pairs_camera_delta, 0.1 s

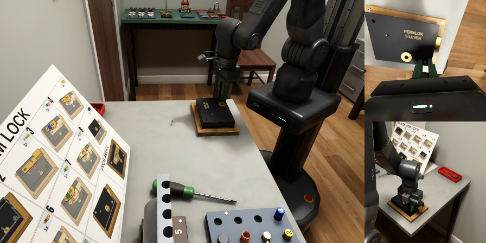R 143 -91 872, -3 81 59, -33 -56 76, 14. Base. Camera 489, 3 -81 -58

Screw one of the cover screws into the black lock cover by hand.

position x=+0 y=+0 z=+0 rotation rx=+0.0 ry=+0.1 rz=+0.1 grip=-7 | base forward=+0 left=+0 turn_left=+0.0
